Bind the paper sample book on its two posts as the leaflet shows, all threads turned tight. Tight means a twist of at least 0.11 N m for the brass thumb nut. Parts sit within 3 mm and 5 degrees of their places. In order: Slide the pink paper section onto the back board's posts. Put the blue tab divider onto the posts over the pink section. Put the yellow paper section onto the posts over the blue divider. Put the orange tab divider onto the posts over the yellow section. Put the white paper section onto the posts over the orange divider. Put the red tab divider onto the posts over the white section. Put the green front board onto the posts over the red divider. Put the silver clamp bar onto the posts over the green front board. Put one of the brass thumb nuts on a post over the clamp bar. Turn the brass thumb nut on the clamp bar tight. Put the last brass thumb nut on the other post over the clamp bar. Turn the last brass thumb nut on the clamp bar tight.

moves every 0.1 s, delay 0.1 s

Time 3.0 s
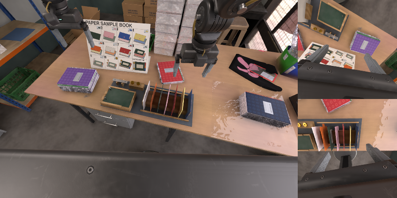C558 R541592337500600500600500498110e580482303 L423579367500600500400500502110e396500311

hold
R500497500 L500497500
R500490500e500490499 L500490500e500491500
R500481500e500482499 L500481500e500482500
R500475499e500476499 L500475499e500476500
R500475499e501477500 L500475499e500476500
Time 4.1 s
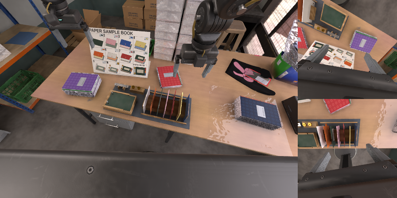C558 R541592336500600500600500498110e580483303 L423579367500600500400500502110e396500311

hold
hold
B500500499
B500500495
B500500489
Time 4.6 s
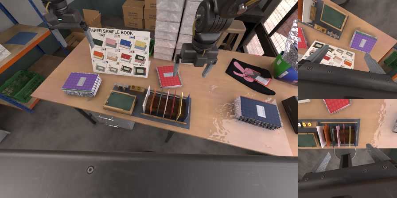C558 R541592337500600500600500498110e580482304 L423579367500600500400500502110e396500311

B500500482
B500500474
R502500500 L502499500 B500500468
L502500501 B500500462
B500500456
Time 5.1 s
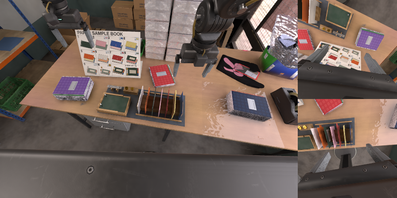C558 R541592337500600500600500498110e579482305 L423579367500600500400500502110e395500310

L501500500 B500500450
B500500444
R501500499 L501499500 B500500439
B500500434
B500500431
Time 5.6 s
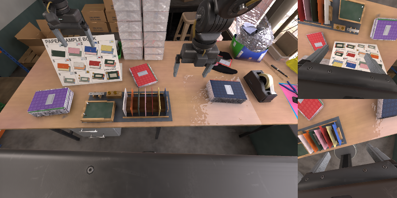C558 R541592337500600500600500498110e579482305 L423579368500600500400500502110e395500309

B500500427
B500500423
R501499499 B500500420
L501499499 B500500418
B500500415
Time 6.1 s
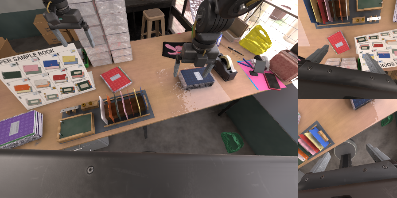C558 R541592336500600500600500498110e581482303 L423579368500600500400500502110e397500312

B500500413
L501500500 B500500412
B500500413
B500500413
B500500412
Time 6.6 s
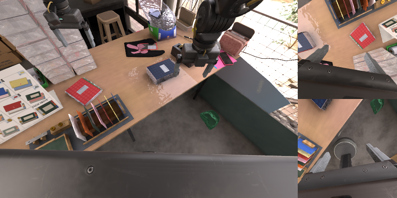C558 R541592336500600500600500498110e581482303 L423579368500600500400500502110e397500312

B500500414
B500500416
B500500418
B500500421
B500500424
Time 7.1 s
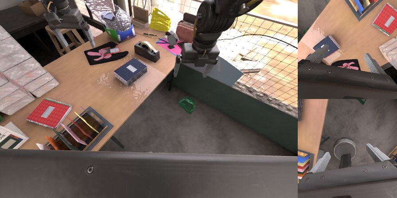C558 R541592336500600500600500498110e578482305 L423579368500600500400500502110e394500309

B500500429
L499499499 B500500433
R499500500 B500500439
B500500442
B500500448
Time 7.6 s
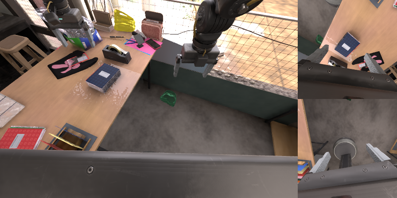C558 R541592337500600500600500498110e581482303 L423579368500600500400500502110e397500312

B500500454
L499500499 B500500460
B500500466
B500500472
R499499500 B500500479
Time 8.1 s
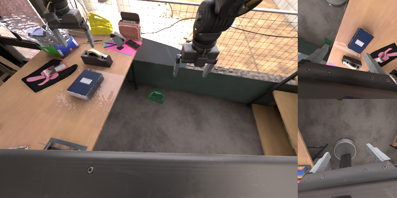C558 R541592337500600500600500498110e580482304 L423579367500600500400500502110e396500311

L499500500 B500500486
R498500500 L498500499 B500500493
B498500498
B492500500
B483500501
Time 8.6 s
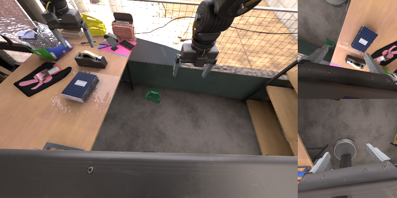C558 R541592336500600500600500498110e580482303 L423579367500600500400500502110e396500311

B474500500
R501498496 B465500500
B458500500
B451500500
B444500500
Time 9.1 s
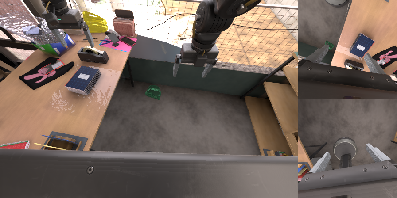C558 R541592337500600500600500498110e580482306 L423579367500600500400500502110e396500314

B439500500
B434500500
B431500500
B429500500
L500500500 B427500500
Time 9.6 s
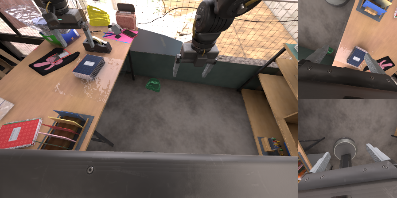C558 R541592337500600500600500498110e580482307 L423579367500600500400500502110e396500315

B427500499
B428500499
B430500500
B434500500
B437500500
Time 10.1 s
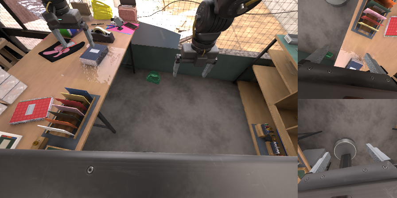C558 R541592337500600500600500498110e580482304 L423579367500600500400500502110e396500312

B443500500
B448500500
B456500499
B464500500
B471500500
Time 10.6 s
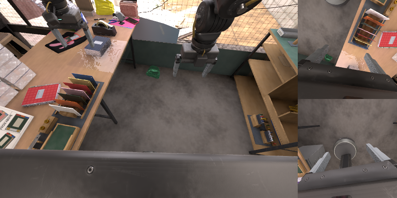C558 R541592337500600500600500498110e580483304 L423579368500600500400500502110e396500312

B480500500
B488500500
B496500502
B500500511
B501500524
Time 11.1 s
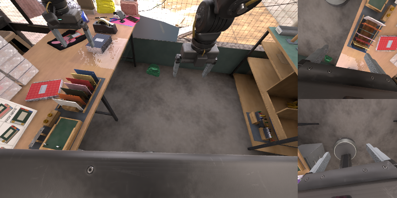C558 R541592337500600500600500498110e580482304 L423579367500600500400500502110e396500312

R498500501 B501500538
L497500498 B500500549
B500500559
L498499498 B500500567
R500500500 B500500574
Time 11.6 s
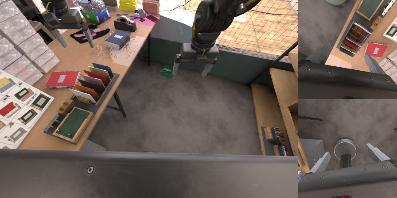C558 R541592337500600500600500498110e580483304 L422579367500600500400500502110e396500311

L499500500 B500500576
B500500578
R499499499 B500500578
B500500574
B500500566
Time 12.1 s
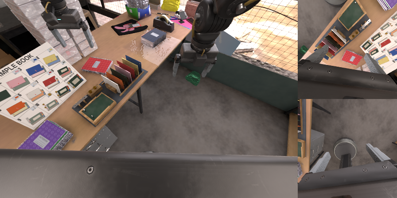C558 R540592337500600500600500498110e582483301 L422579367500600500400500502110e399500314

B500500558
B500500548
L503499500 B500500537
R502500499 B500500524
B500500510
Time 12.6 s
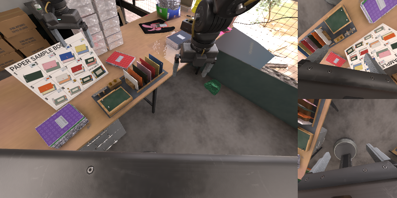C558 R541592337500600500600500498110e580482304 L423579367500600500400500502110e396500311

R503500500 L503500501
hold
hold
hold
hold
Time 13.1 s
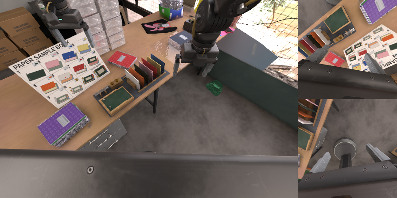C558 R541592337500600500600500498110e580482303 L423579367500600500400500502110e396500311

hold
hold
hold
hold
R498501500500501501500
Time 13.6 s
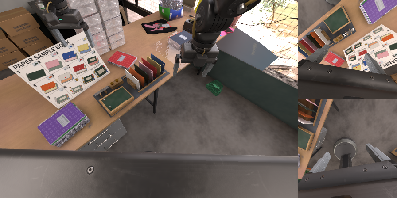C558 R541592337500600500600500498110e580482303 L423579367500600500400500502110e396500312

R494503500500503502500
R490505501500505503500
R486508501499508504500
R482510501498511505500
R478512501498514507500
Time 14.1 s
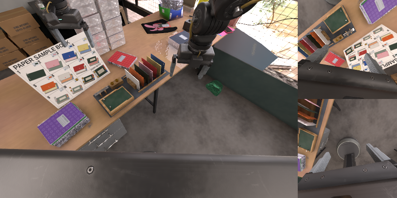C558 R536595337494600499599506488110e581486307 L423579367500600500400500502110e396500312

R473512501497516508500
R470514501496518510500e507523518
R466514500495521511500e508527519
R463515500494524512500e509531520
R460514500492527513500
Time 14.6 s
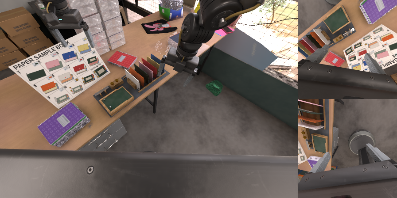C558 R522601337480598496590517460110e582494313 L423579367500600500400500502110e396500312

R458513500489530514500
R456511500486532515500
R455510500484534516500e510544519
R455508502481537516500e511548518
R457506504478539516500e512549515
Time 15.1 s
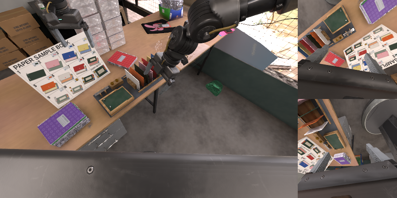C558 R499607337452587493545518413110e586517325 L423579367500600500400500502110e396500312

R459503506475540517500e510550512
R461501508472541518500e510554510
R466500512469542517500e511554507
R470500515465542518500e511555504
R475500519462542518500e511556500
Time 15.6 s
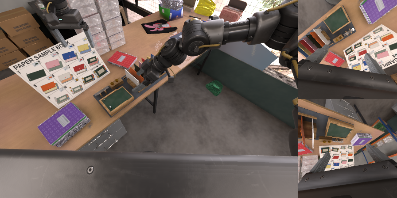C558 R482608341429570497485480403110e590536329 L423579367500600500400500502110e396500312

R481500523460542519500e512556497
R487502526459542518500e510557494
R494505528458541518500
R500507530457539519500
R506512531457538520500
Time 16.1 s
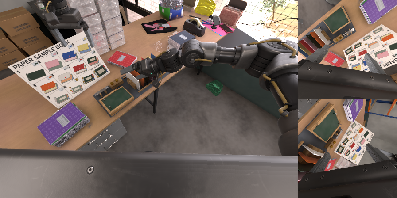C558 R475609353413548513450420467110e594563327 L423579367500600500400500502110e397500311

R512515532457538520500
R517518532458536520500
R522522530459535520500
R526525528462533520500
R529527525464532520500
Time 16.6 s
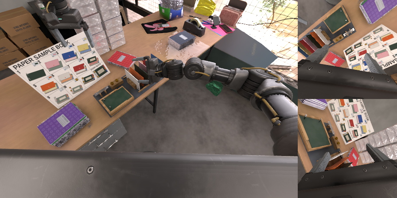C558 R483617369415537536486416553110e599585319 L423579367500600500400500502110e397500311

R530528522466530520500
R532530519469528519500
R532530516472526517500
R531530513474524516500
R529527511478521514500
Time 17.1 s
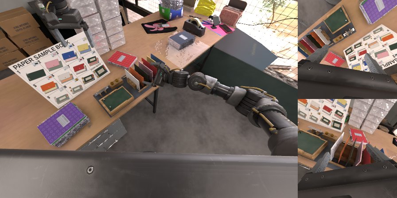C558 R499633379427537557545464582110e604603306 L423579367500600500400500502110e396500312

R527525508481519513500
R525522506484517511500
R521519503487514509500
R516515502490511507500
R512511502493508505500
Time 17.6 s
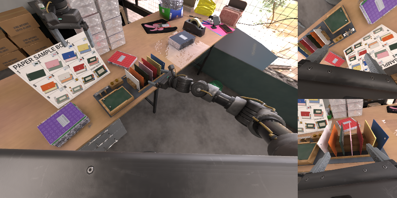C558 R510643382435541564568493573110e605609300 L423579367500600500400500502110e396500312

R507507501495505503500
hold
hold
R500500500
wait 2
R498501502500500500460 L502501500500503500500
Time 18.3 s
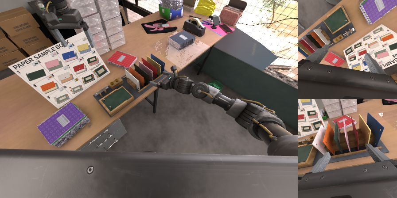C558 R513645382438543566573500569110e606611298 L423579367500600500400500502110e397500312

R496503505500500500460 L504503499500507500500
R494504507500500500460 L506505499500510500500
R494505507500500500460 L507505499500511500500
R495505507500500500460 L509506499500513500500
R495505507500500500460 L511506499500516500500
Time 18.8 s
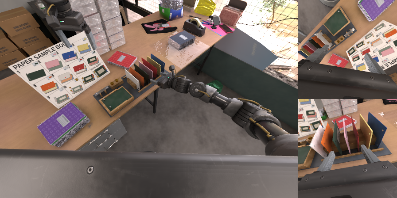C558 R510647385438543566573500569065e602612299 L426581367500600500402500518110e398501312

R494504507500500500460 L513508498500519500500
R494504507 L514509498500521500500
R491504510 L515510498500522500500
R487503514 L515510499500523500500e509499504
R481503520 L515510498500523500500e509499503
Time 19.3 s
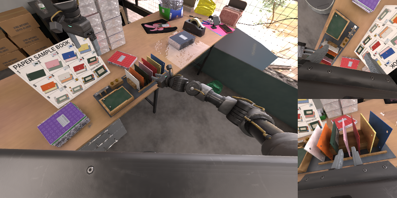C558 R506650390438543566573500569025e596612302 L433586366500600500414500550110e401501314

R477503524 L515511498500524500500
R478503523 L515511498500523500500e505507507
R482502519500501500474 L515511498500523500500e504509508
R490500511 L515510498500523500500e506507507
R496500504500500500500 L516510498500524500500e509503505
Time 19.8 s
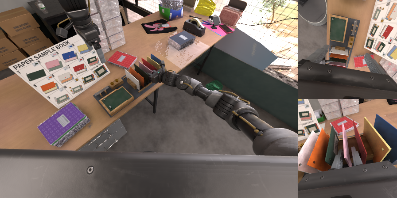C558 R497651399438542566573500569023e583610308 L440591365500600500440500580110e404504317

L516509498500524500500
L516509498500523500500e508506506
L515511498500523500500e506510507
R500498500 L515511498500523499500
R500488500 L515510498500524500500
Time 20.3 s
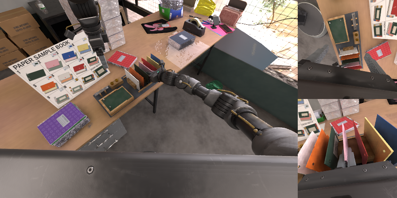C558 R497651400438542566573500569003e583610309 L447595365500600500472500596110e407506320

R500474499 L516510498500524500500
R501456499 L516510498500523500500
R502445497501500500500e518480510 L516510498500523500500
R501441492504499497500 L515510498500523500500
R498447485509498492500 L515510498500523500500
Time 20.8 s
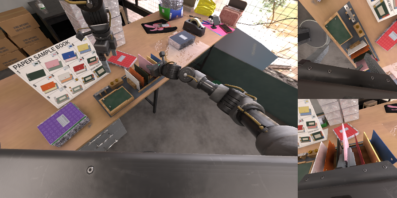C558 R497630398438542567573498569003e590603312 L455601364500600500516500599110e414508323

R493468478517497486500 L515510498500523500500e509508506
R488490473523497481500 L515510498500523500500e508510507
R484505470525497477500 L515511498500523499500e509508506
R483506470525498475500 L514512498500522500500
R482506470525498475500 L514514498500519500500
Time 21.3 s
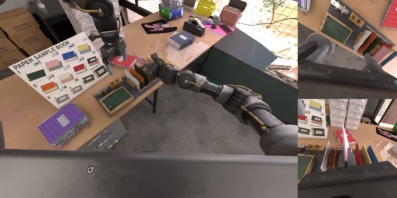C558 R493623387446536576563457565003e592603311 L462606363500600500549500587110e418511325

R481507471525497476500 L513515498500516500500
R479508473526497476500 L510516499500511500500
R477508475526497476500e466507504 L507516499500507500500
R474507477527497476500 L505516500
R473507478527497477500 L503515500
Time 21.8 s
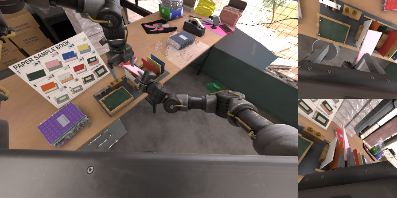C558 R482627373454519587530411535003e578608312 L467614363499600500567501575110e424516328

R470507476526497479500 L503515499501498499500
R468506475524498481500 L502515499501496499500
R470504477519498485500 L502514499500495500500
R475503482513498490500 L501514500500495500500
R486501490507499495500 L501511500500496500500
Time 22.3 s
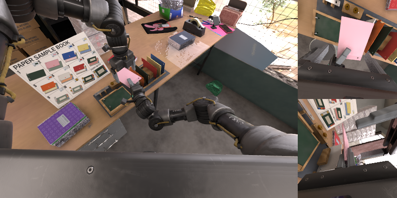C558 R469630363453502588503400504003e562613308 L468621363500600500563500578110e424520330

R494500496 L501509500500497500500
hold
hold
hold
R501500500 L499507499500499500500
L499513499
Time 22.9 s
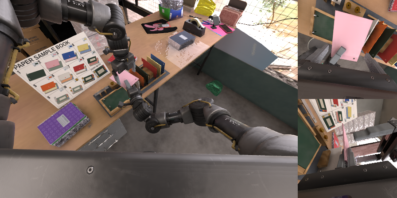C558 R466630361453500588500400500003e558615306 L468624363500600500560500580110e425523331

L499516499e497516504
L500512500e497514503
L500510500e496511502
L500508500500500500482
L500504500
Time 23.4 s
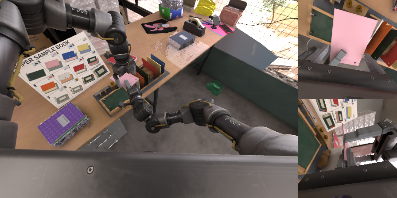C558 R466630361453500588500400500003e558615306 L468630362500600500559500581110e424529332

R500500500 L500502500
hold
hold
hold
R500499500500500500522
L500500500500500500490
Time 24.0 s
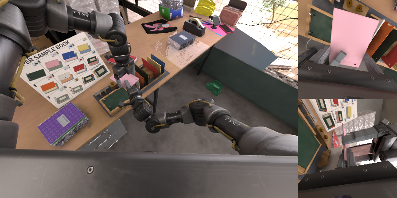C558 R466630361453500588500400500003e558615306 L468631363500600500559500581100e424530332

hold
R500500500
hold
hold
R501500498
R505500490 L496499501
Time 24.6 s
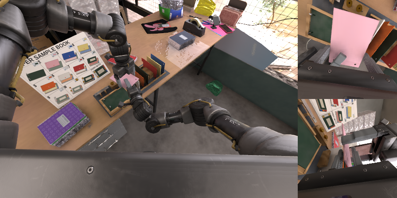C558 R466630361453500588500400500025e558615306 L468631363500600500559500581100e424530332

R511500479e513513488 L491500502500501500500
R520501467498499501500e524526474 L488500501500504500500
R529502463496499504500e534532463 L488501498500508500500
R537504484490498511500e547523469 L489501494501515500500
R542507511483498519500 L489502491501522500500e484503498
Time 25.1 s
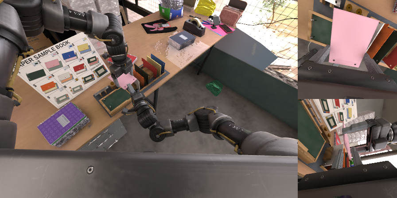C558 R473631350452502588501400503025e567623298 L464631363500600500563500577100e421529332

R543509534478498523500 L487504488500529500500e482502497
R541511541476498523500 L486506487499533500500e484500497
R539511543476498522500 L485505485499535500500e486496496
R540510542476499522500 L485504484500535500500e482502496
R542510542474501522500 L485504484500535500500e481504496
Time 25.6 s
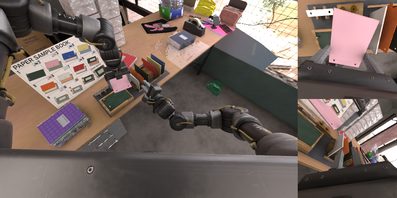C558 R494635365446515583537416539025e596614300 L457634356500600500594500534100e412529330

R541510543473502521500 L485505484500535500500e483503496
R541511544473502520500 L485505485500535500500e482507496
R541512545473503520500 L485506485500536500500e480507495
R540514545474504519500 L486510485500535500500e483509496
R538515547474505518500 L485516486500535500500e485515497
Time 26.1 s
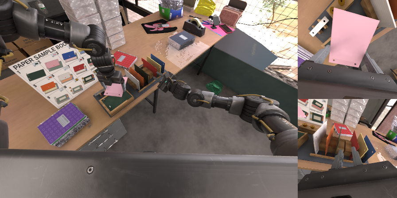C558 R512640384442529576560452564025e607603303 L450636350500600500598500481100e404532328

R535517546476504516500 L486522488500533500500e487519498
R530517543479504513500 L488526490500531500500e486524498
R522515534484503509500 L490524493500525500500e488524498
R515510523489503506500 L493518495500517500500e491520498
R508505511494502503500 L496510497500509500500e496511499
